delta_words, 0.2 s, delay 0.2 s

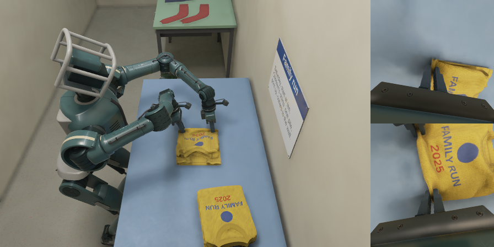R -43 1103 1014, 34 92 -21, -1 -22 -98, 8. L 110 1102 1012, 16 96 -21, -1 -21 -98, 8. Base. Camera 1906, -2 72 69, 100 3 0

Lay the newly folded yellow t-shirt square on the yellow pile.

R right 2 up 20 near 6 tipnear 1 close 2 L right 1 up 20 near 6 tipaway 0 close 1 B500500500
